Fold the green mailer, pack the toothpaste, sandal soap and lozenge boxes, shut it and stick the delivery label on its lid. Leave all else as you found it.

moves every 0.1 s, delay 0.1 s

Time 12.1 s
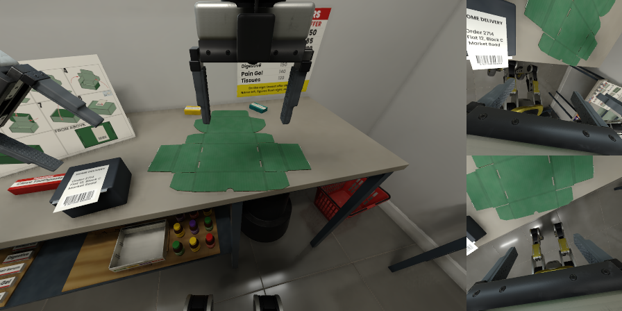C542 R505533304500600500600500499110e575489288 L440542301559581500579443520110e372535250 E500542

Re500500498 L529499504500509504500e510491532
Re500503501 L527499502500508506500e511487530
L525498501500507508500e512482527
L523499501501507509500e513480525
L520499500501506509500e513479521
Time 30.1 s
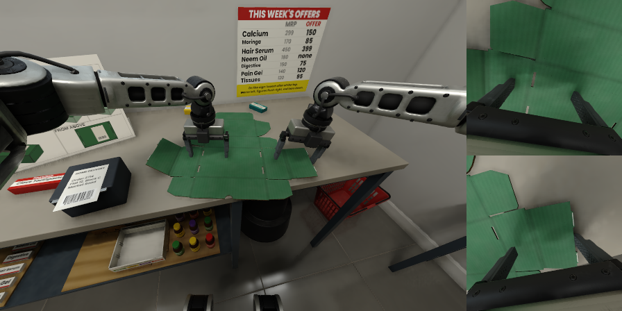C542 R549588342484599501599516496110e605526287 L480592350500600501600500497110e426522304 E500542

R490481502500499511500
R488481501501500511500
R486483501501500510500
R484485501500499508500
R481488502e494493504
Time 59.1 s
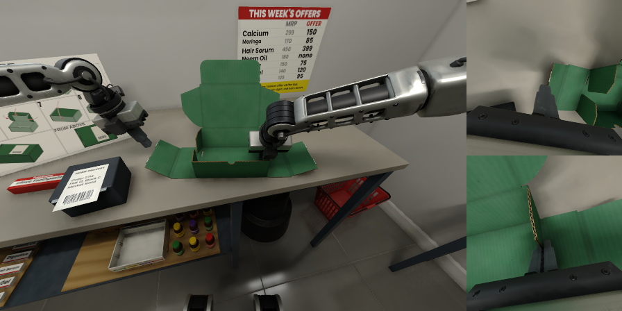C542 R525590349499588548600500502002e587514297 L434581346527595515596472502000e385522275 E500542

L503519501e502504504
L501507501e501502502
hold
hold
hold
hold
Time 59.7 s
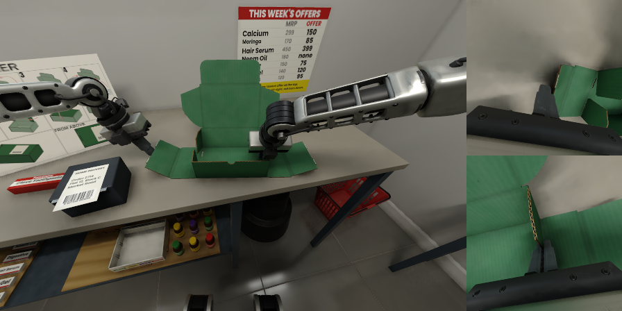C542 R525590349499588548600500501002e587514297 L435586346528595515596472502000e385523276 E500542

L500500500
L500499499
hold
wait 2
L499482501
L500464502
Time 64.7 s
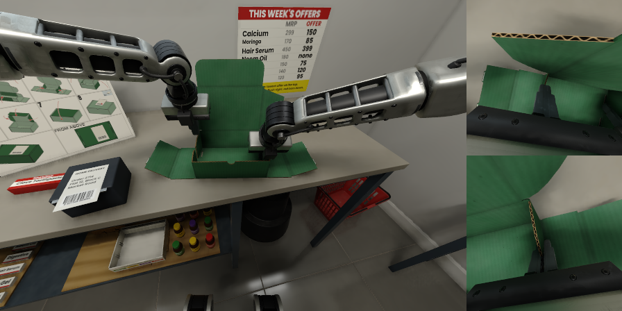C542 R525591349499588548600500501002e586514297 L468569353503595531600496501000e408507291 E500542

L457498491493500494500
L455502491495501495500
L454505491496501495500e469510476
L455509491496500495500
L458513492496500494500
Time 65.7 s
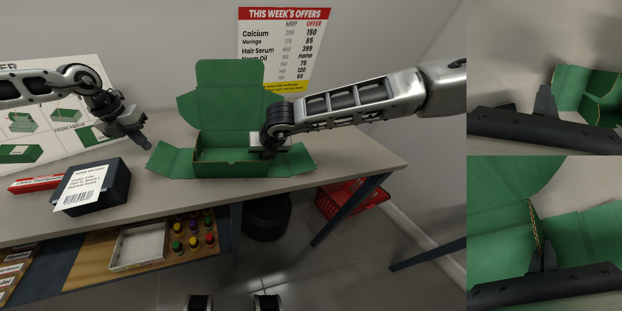C542 R525591349499588548600500501002e587514297 L434583346528595514596472502000e385522275 E500542

L501506500
L500501500
hold
L502499501
L510495501500500497500
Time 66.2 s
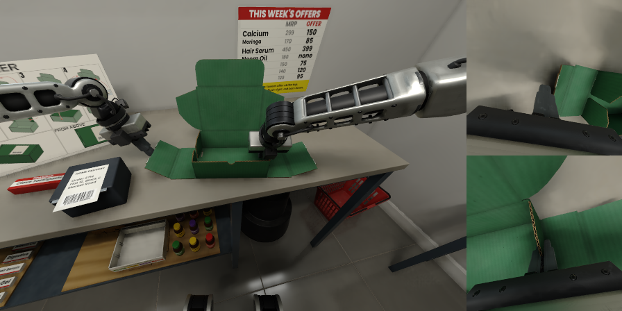C542 R525591349499588548600500501002e587514297 L435586346528595514596472501000e385523276 E500542

L519490501501499493510
L523488501505498492508e498497496
L523486500509496492532
L518481500512495490500
L514479500513494487533
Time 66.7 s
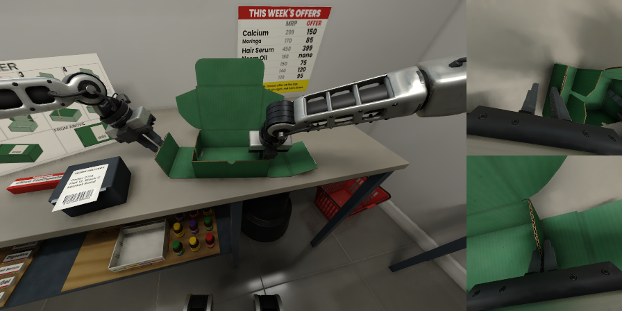C542 R525590349499588548600500502002e587514297 L445578346540588527591458502032e383522272 E500542

L513484501512493487500
L516489501511493486507
L518495500510494485500
L519499500508495484503
L522501500507495485500
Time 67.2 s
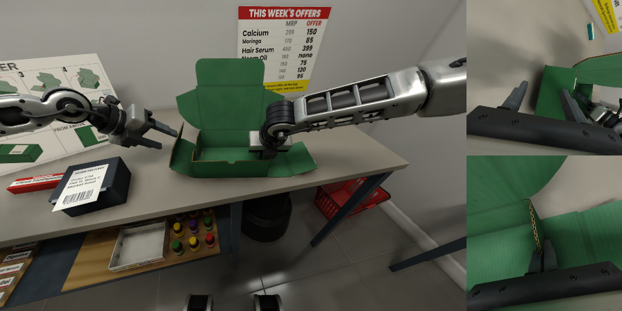C542 R525590349499588548600500502002e587514297 L453573346556567548576435502066e378527264 E500542

L525501501506495487500
L527501500504497491500e506498511
L529501500502498495497
L529502500501499500500
L527505500499500504495
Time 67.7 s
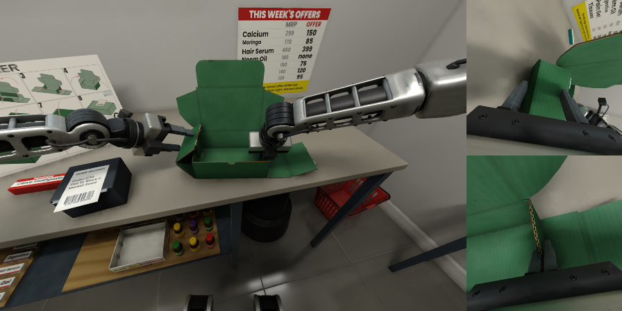C542 R525591349499588548600500501002e586515297 L468574346561556556567425501064e381527269 E500542

L523505501499500509500
L519505501499500513494
L513506501500500516500
L506507501500500518493e519484519
L502508501499500520500
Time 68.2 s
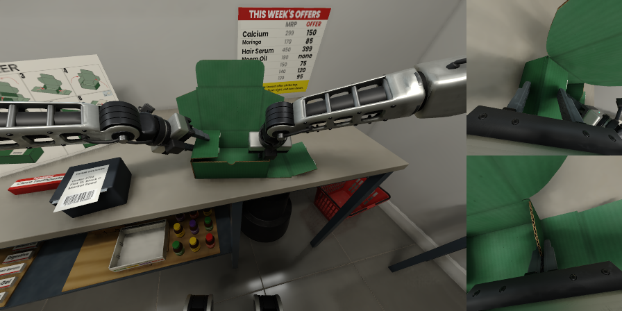C542 R525591349499588548600500501002e587514297 L476576346546569556582443502046e389522281 E500542

L501509501499501520490
L500510501499501519491
L500510500499500519490
L499511500499500519490
L496510500499500519472
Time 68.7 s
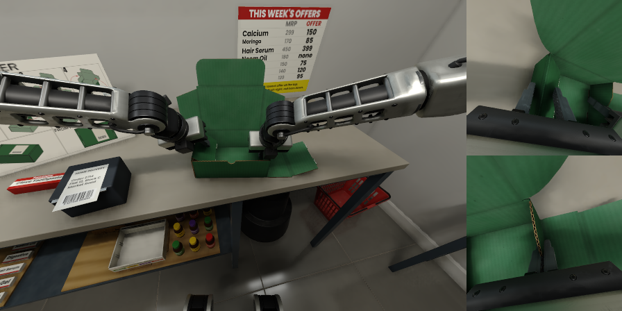C542 R525591349500588548600500501002e587514297 L475579346519581556597476502028e401514289 E500542

L495514501498500519500
L495518501498501517492
L495518501498501510493
L497516501498500504494
R498505499500499500500 L497511501498499500495
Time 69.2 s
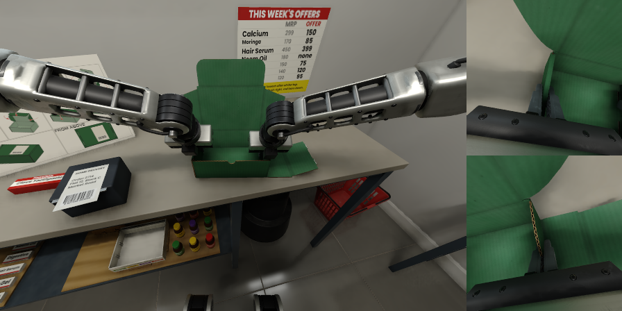C542 R525591349500588548600500501002e586514297 L473582347499583556600500501009e410511294 E500542

hold
hold
hold
hold
L498516501
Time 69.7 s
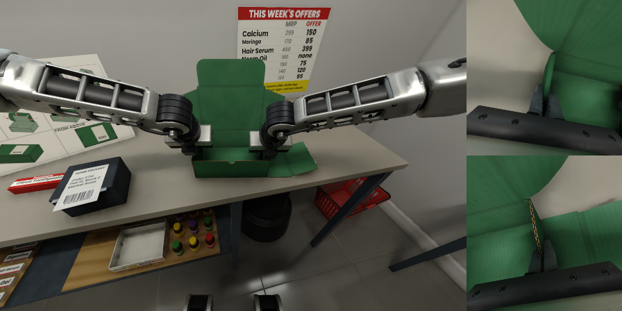C542 R525591349500588548600500501002e586514297 L473582347499583556600500501008e410511294 E500542

L498522500
L497528500
L498532500497500500500
R498505499 L498530500
L498526499e504507504
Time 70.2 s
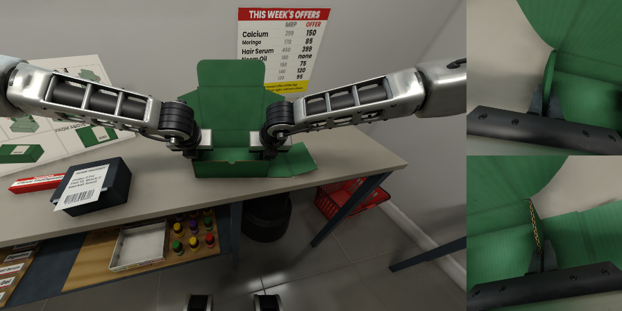C542 R525591349500588547600500501002e586514297 L473585347499582557600500501009e410513295 E500542

hold
hold
L498527499496499500509
L498531499
L498529499
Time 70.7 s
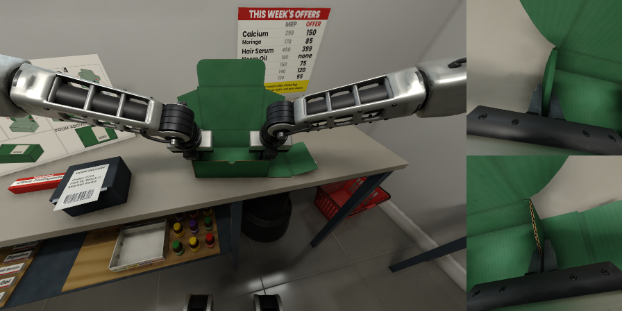C542 R525590349500588547600500501002e587514297 L473588346499584555600500501011e411513296 E500542

L498518502499499500509
L499516503501500500500
hold
hold
R499503500500499500528 L498515503501500500490
R499501500
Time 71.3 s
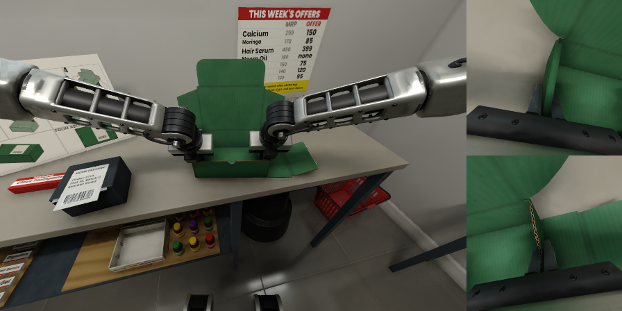C542 R525591349500588547600500501004e586514297 L473589346499585553600500502010e411514296 E500542

R499500500
R499498501
R499483499497500500500
R500467496494500500500
R501459494492500500500
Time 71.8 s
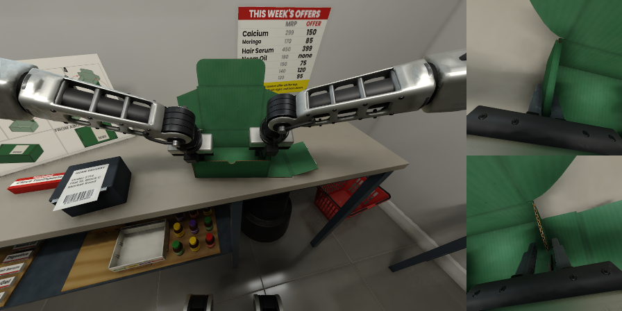C542 R525583347499590544600500502030e588510295 L473589346499585553600500501009e411514296 E500542

R503460494491500501497
R511465497490500503500
R523473501489500506495
R537486503489499507500e529504483
R547498504491499507489
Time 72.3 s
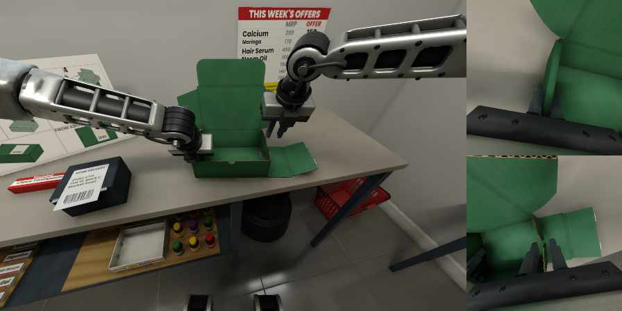C542 R535566345492596527600508502022e597507288 L473589346499585553600500501009e411514296 E500542

R552505506494499506500
R552508507495500504489
R550512508495500504500
R546518507495499504500
R533529505496499504500e512515492
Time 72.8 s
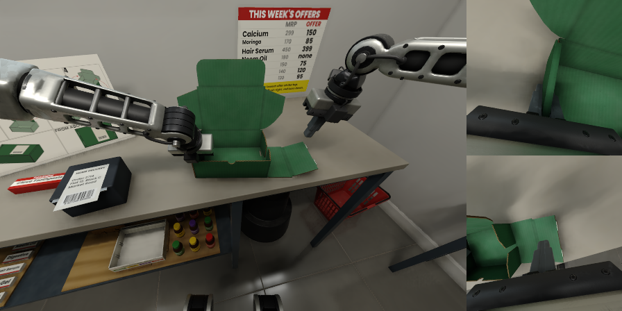C542 R561571348482597518598518502000e611516279 L473589346499585553600500501009e411514296 E500542

R518538504496500504500e506515498
R506540503497500503500e502515502
R500535502e500513503
R498521501500500501500e499507503
R498509501
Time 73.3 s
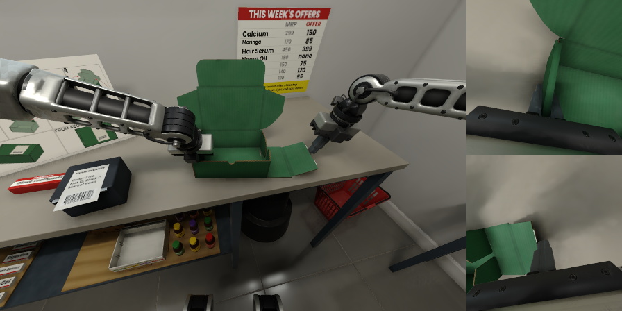C542 R566588348478596514597522502000e612523279 L473589346499585552600500501009e411514296 E500542

R499502502500500500500
R500501502
R499500501
R491494501499500504500
R483488500500501509500
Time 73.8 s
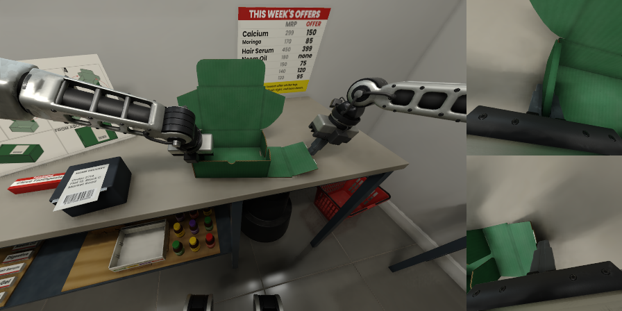C542 R564587348476596514597524501000e612522279 L473589346499585552600500501009e411514296 E500542

R476487500502501511500
R470489500505502511521
R475485501508503511500
R483480501511505512537
R485480500513506514500
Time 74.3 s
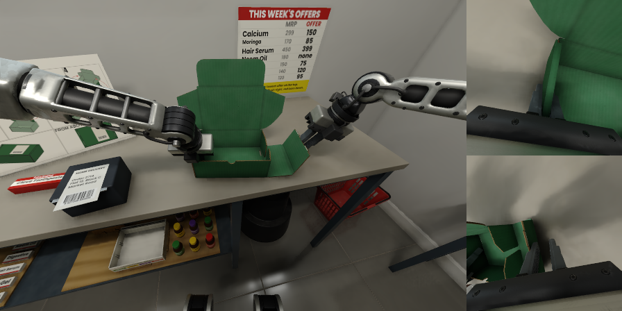C542 R553577348458587527590543501050e616523274 L473589346499585552600500501009e411514296 E500542

R483485500513507514511
R483492501510507515500
R482498501508506516505
R479502501507505516500
R477503501506505515500e501506499
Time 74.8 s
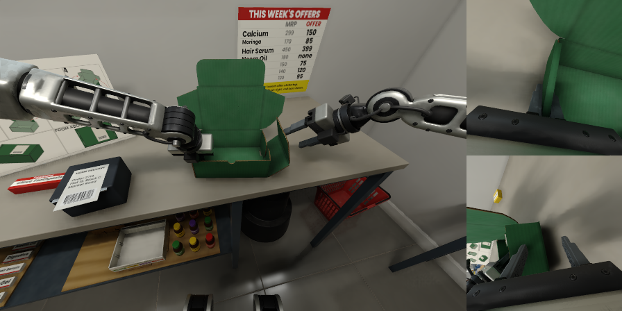C542 R544573348442566548575566501066e621528267 L473589346499585552600500501009e411514296 E500542

R473503501504504512500e497499505
R471503500503503508500e493499512
R470503500501501502500e490497517
R471503500500500498493
R474506500499499492500
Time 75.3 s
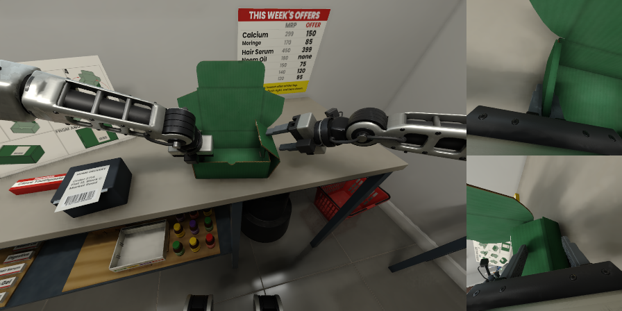C542 R529574347437556554567574501060e618528273 L473590346499585552600500501009e411514296 E500542

R479508501499500487493
R486508502500500483500
R492509502500500481493
R497510502500500480500e479483518
R498510502499500480490
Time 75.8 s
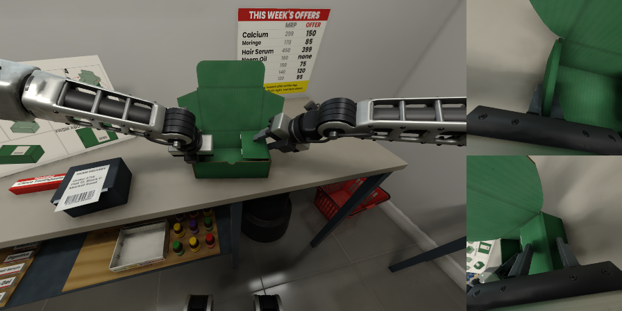C542 R522576347456571555585552501047e608522284 L473590346499585552600500501009e411514296 E500542

R499511502499500479500
R498511501499499480490
R500512501499499480500
R500513501499499481490
R504517502499499481479
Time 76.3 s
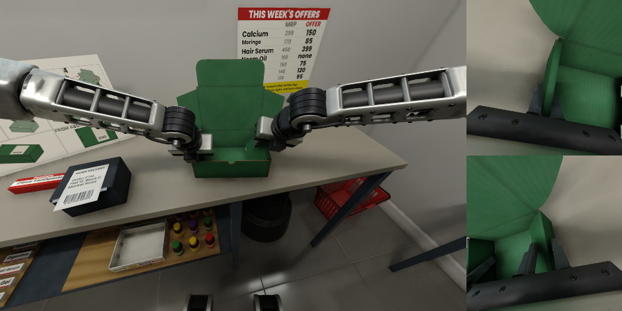C542 R524579348486582555599517501021e596513292 L473589346499585552600500502009e411514296 E500542

R504520503499499482490
R504521503498500488492
R504520503497500495491
R505520503497500498491 L499515503
hold
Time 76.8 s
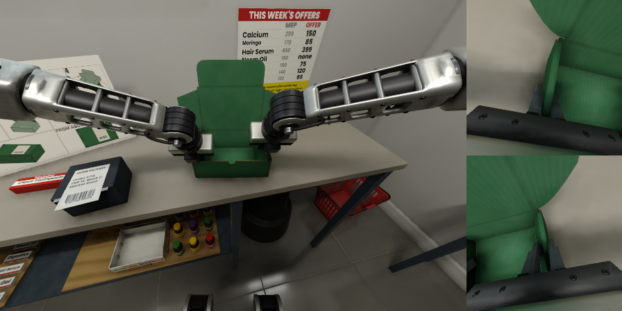C542 R525580348498582557600502501017e590511295 L473589347499585552600500501009e411514297 E500542

hold
hold
hold
R505522503
R505525503
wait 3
R503519503
R502513502
R502508502
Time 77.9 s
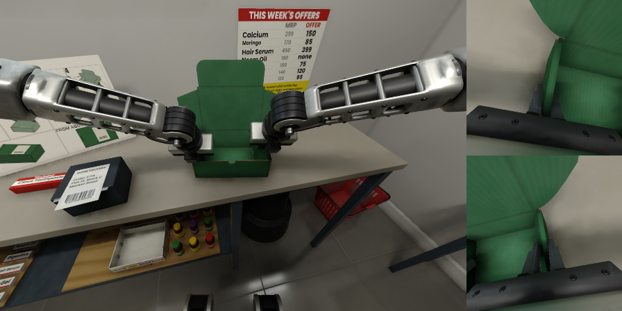C542 R524580348498582557600502502017e590511295 L473589347499585552600500502009e411514297 E500542

R501502502496500498513
R501501502
hold
R501502502499501498500
hold
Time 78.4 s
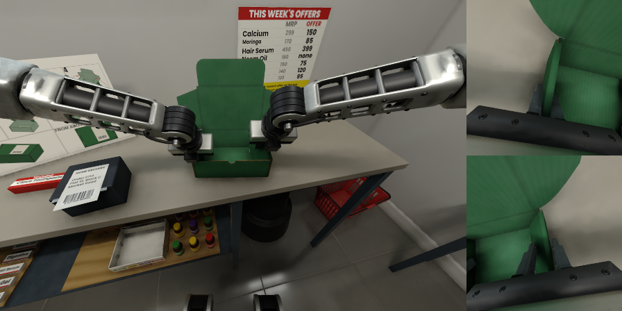C542 R524579347499584555600501502030e589511295 L473589346499585552600500501009e411514296 E500542

R501506502
R501511502
R501514502
R501514502500500500478
R502510502
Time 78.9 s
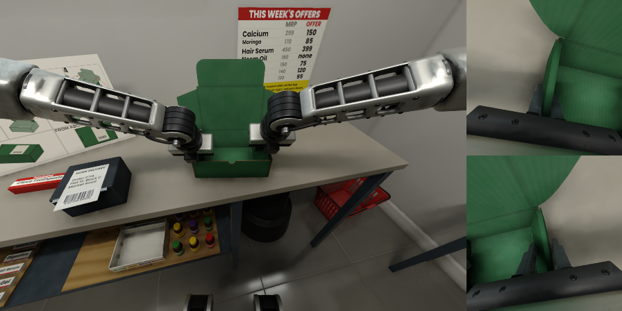C542 R525583348500584555600500501030e589512295 L473589346499585552600500501009e411514296 E500542

R505506501
R505507501499500498490
R504507501499500497491
R503507501499500497492
R503507501498500497492e494497502
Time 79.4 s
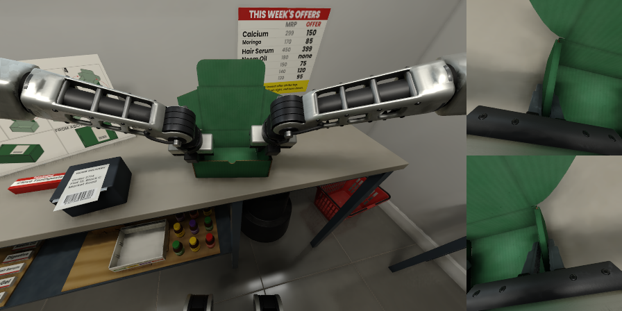C542 R525583348498583556600502501016e590513295 L473589346499585552600500501009e411514296 E500542

R503507501498500497492
hold
R502507501499500498493
R502507501499500498493
R500507501499500498495
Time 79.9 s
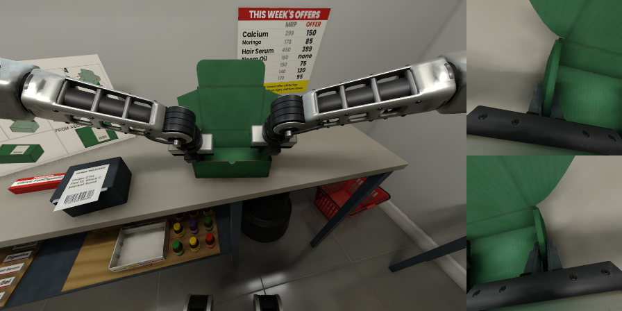C542 R526583348499583555600501501009e590512295 L473589346499585552600500501009e411514296 E500542

R499507501 L498515503
hold
hold
R499511501499500500506
R499514501
R499518501
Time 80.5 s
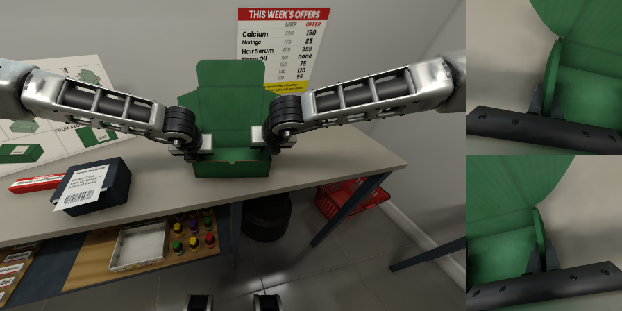C542 R526583348500583555600499501008e589512295 L473589347499585552600500501009e411514296 E500542

R499522501
R499526501
R499527501
R499519501499500501506
L498515503503499500500
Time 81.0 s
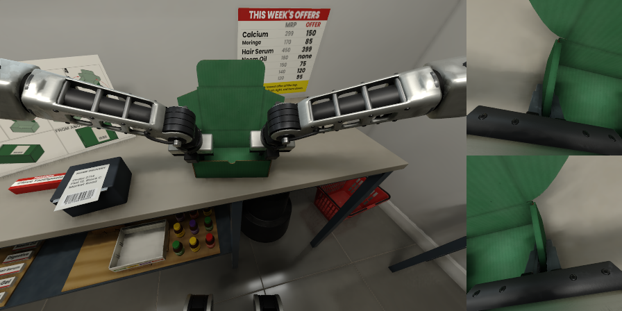C542 R526587348500583555600500501009e589514296 L473589347499585552600500501009e411514296 E500542

R499511501
hold
R499510501499500500509
R499514501
R500517501
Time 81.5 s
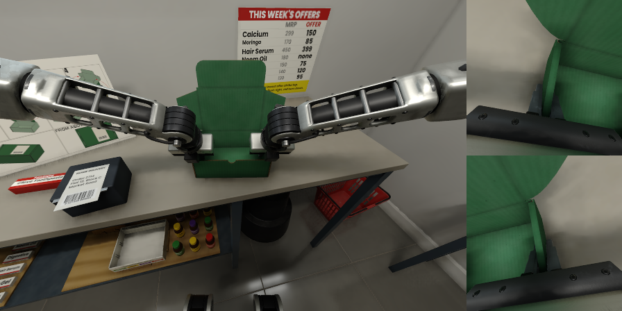C542 R526588348500584555600500501010e588515296 L473589346499585552600500501009e411514296 E500542

R500518501
hold
hold
R500505502501500500520 L499504504503500500521
R500493501501500500522 L500491503502500500523
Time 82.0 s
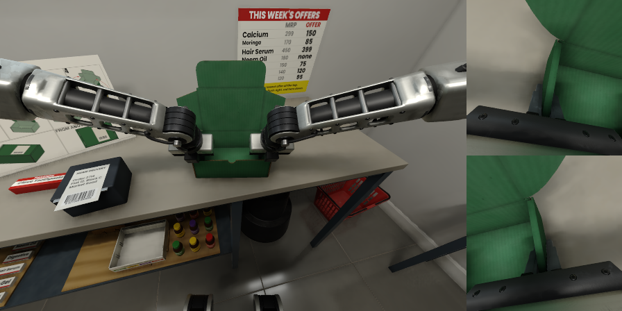C542 R526589348500585553600500501010e588515297 L473589347499585552600500501009e411514297 E500542

R500474497499500500500 L500474499499500500500
R500458491496499500500 L500459492495500500500
R500452487493500500500 L499453486493500500500
R500457487492500500500 L499458487492500499500
R500474492494500500500 L500474492
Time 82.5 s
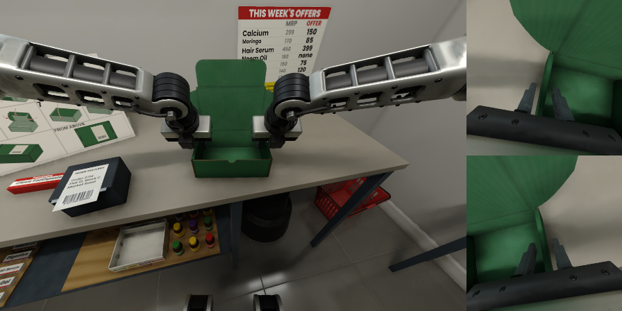C542 R526572343500589545600500501032e591505291 L473572342499589545600500501032e408504290 E500542

R500491497498500500503 L500491497498500500503
hold
hold
hold
hold
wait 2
